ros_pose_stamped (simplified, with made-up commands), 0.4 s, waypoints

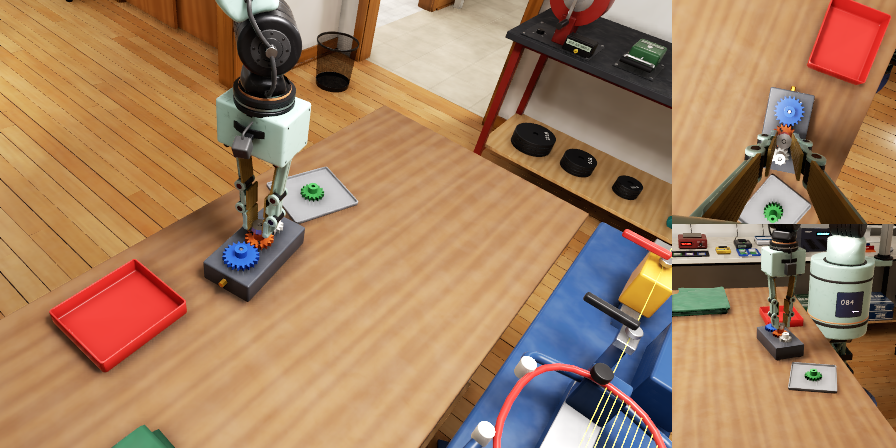R 547 -407 105, 0 0 -100, -24 97 0, 27. Camera 73 -873 736, 61 39 -68, 64 -76 13
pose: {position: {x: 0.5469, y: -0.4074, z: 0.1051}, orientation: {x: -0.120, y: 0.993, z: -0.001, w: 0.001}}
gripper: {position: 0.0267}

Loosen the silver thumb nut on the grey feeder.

pose: {position: {x: 0.5469, y: -0.4073, z: 0.1050}, orientation: {x: -0.441, y: 0.898, z: -0.001, w: 0.001}}
gripper: {position: 0.0005}
